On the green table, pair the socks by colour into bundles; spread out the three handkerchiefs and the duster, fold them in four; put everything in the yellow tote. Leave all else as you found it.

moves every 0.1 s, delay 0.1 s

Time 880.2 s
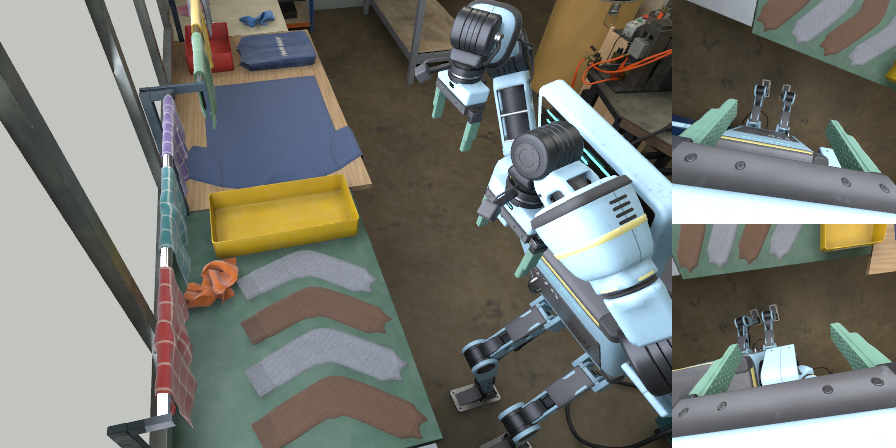C549 R564649444501600501466499594110e603631499 L576657373500600500465500594110e613638316

hold
R500500501
R499501503500501500500
R498502507499503500500
R496504512498504500500
R495506517498506499500
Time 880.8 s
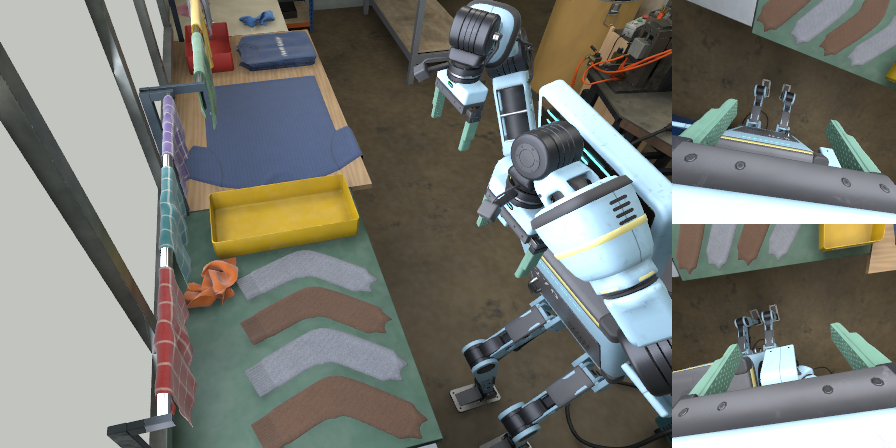C549 R564649445501600500468500595110e603632500 L576657373500600500465500594110e613638316

R494509521498508499500e504509514
R493511525497509499500e506512517
R492514528496510498500e504516520
R491518531496510497500e503519522
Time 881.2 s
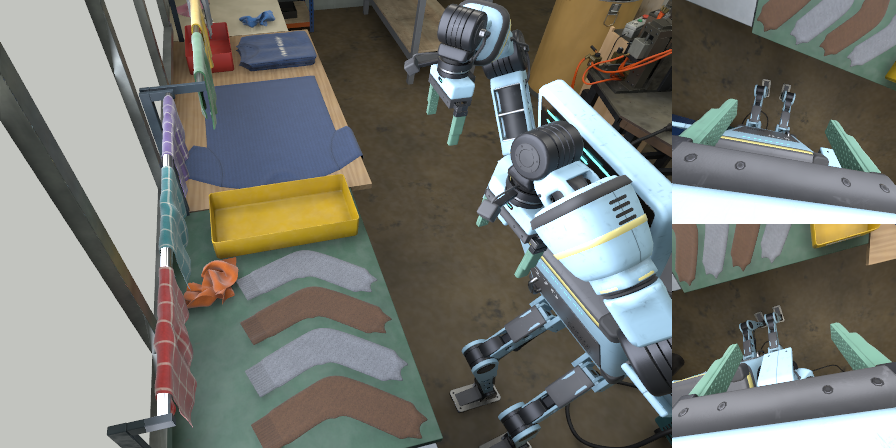C549 R561652453501600497477503597110e605637506 L576657373500600500465500594110e613638316

R491523532496511497500e503522523
R492527533496512496500e502527525
R492532532495512495500e500530525
R491536530495511494500e499533524
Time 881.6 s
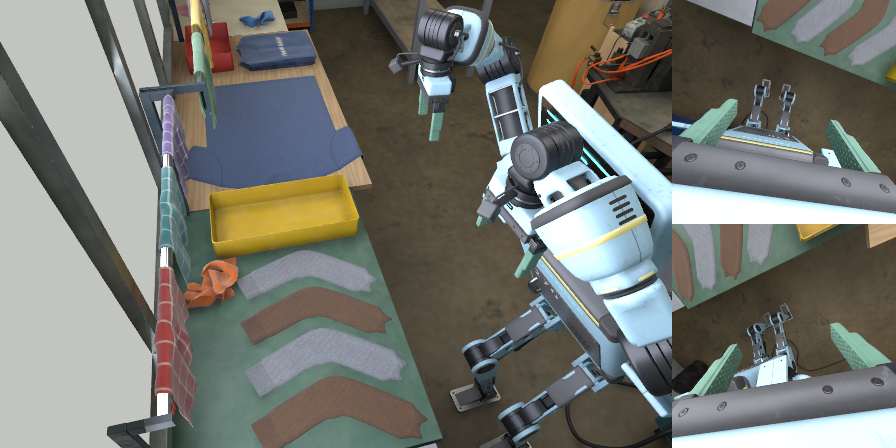C549 R557662468506599489495511599110e605647517 L576657373500600500465500594110e613638316

R492541526495510493500e497536522
R492544522495509492500e495539520
R492547517495508492500e493540518
R493548511496506493500e492541515
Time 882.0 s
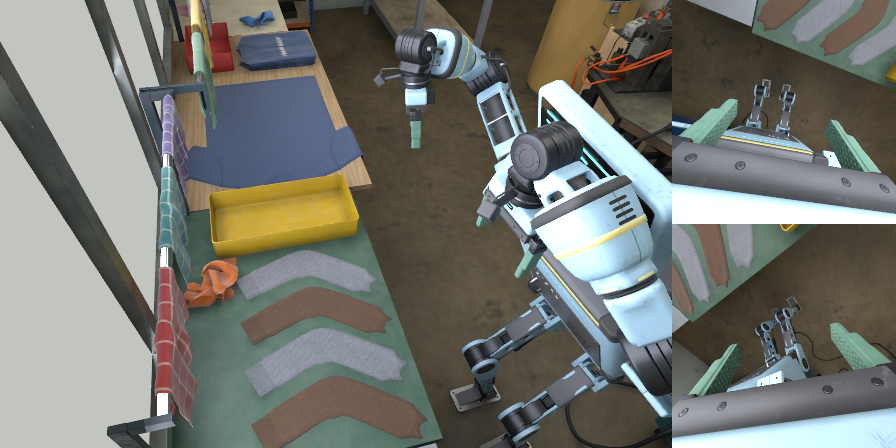C549 R553680479513597480512519597110e604662527 L576657373500600500465500594110e613639316

R493547504496504494500e490540511
R492545498497502495500e487538507
R491542493497500496500e485536504
R490539489497499497500e484534501
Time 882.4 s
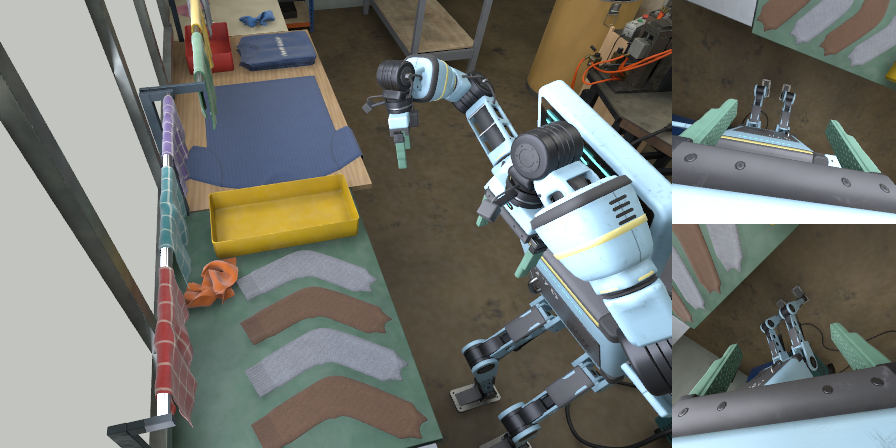C549 R551698482520594473521523595110e600680532 L576657373500600500465500594110e613639316

R489535485498498499500e482530498
R488531481499496500500
R488528477500495501500
R488526475501494502500e479519491 Le499500500
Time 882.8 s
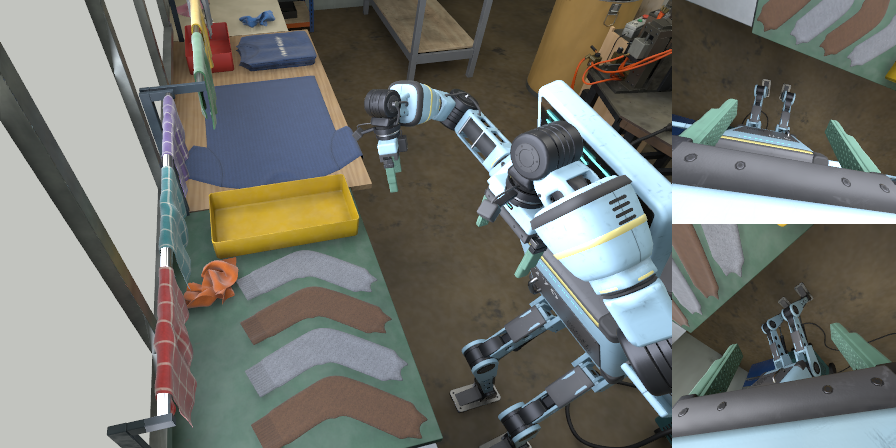C549 R546716475524592470518526595110e592694531 L576657373500600500465500594110e613639316

R488522473501494503500e479512490
R488520469502492505500e475509487
R489518468503492505500e476509486
R490514471503492505500e477506485
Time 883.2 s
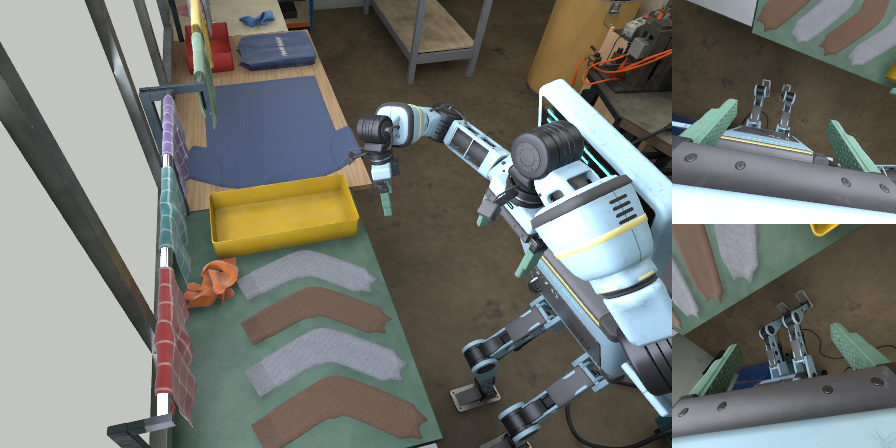C549 R541726463523594474508525597110e582701526 L576657373500600500465500594110e613639316

R492512471503492505500e477502484
R493509472504492506500e479499485
R493506474505492506500e480496485
R494505476505492506500e481494484
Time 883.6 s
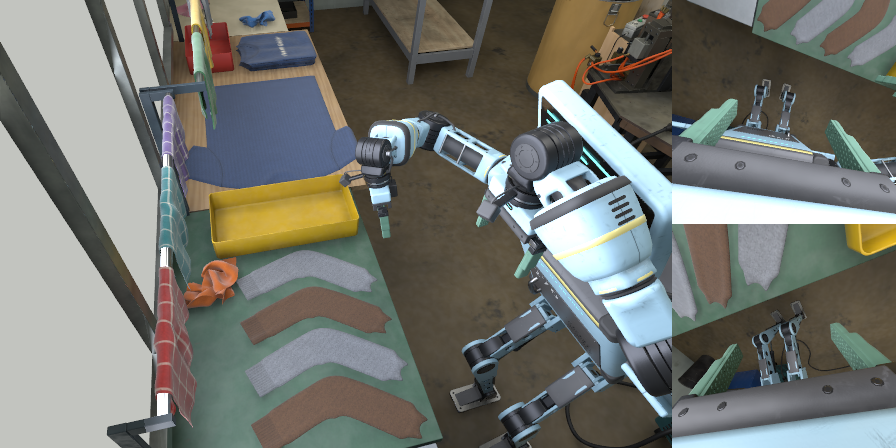C549 R538731451519597482494520598110e572702519 L576657373500600500465500594110e613639316

R495504478505493506500e484493486
R495503481504494506500e485492485
R495502483504494506500e487492487
R496501485504494506500e489489488
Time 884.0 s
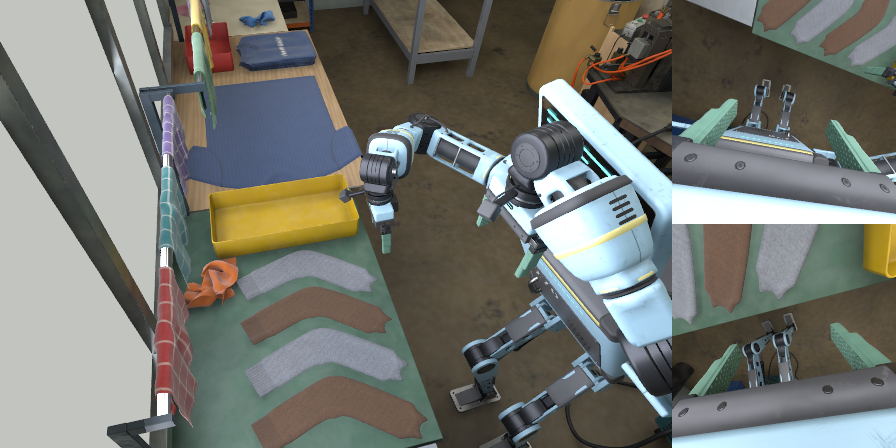C549 R535733441511599490482511598110e564699512 L576657373500600500465500594110e613638316

R497500488504495506500e492490491
R497500490504496505500e493491492
R498501492503497503500e494494493
R498500494502498503500e495494493
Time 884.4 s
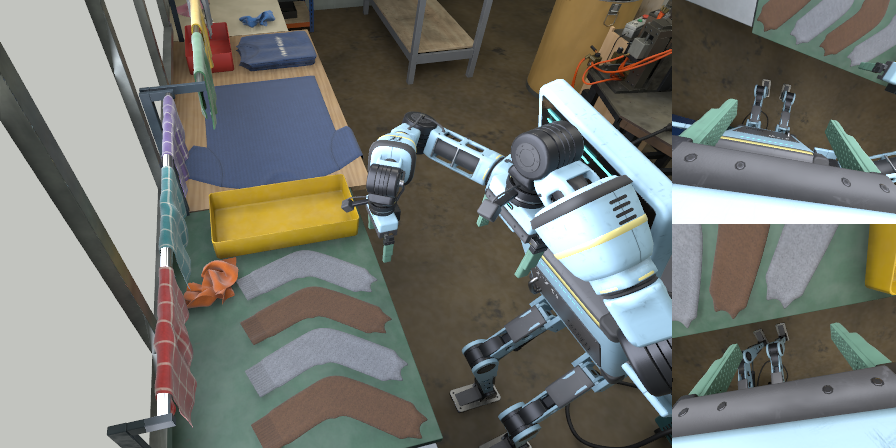C549 R534733436504600496474505597110e560695507 L576657373500600500465500594110e613638316

R498500496502498502500
hold
R500500499500500501500
R500500500
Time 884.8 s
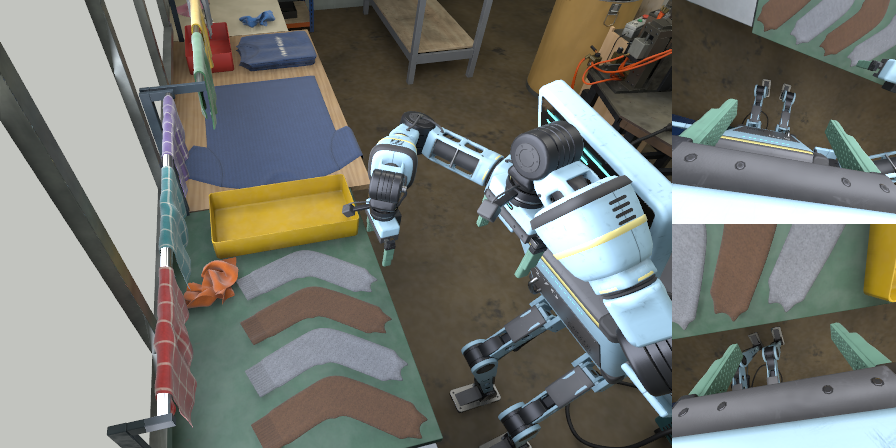C549 R533733434501600500471500596110e559694505 L576657373500600500465500594110e613639316

hold
hold
hold
B501498501
B504495503
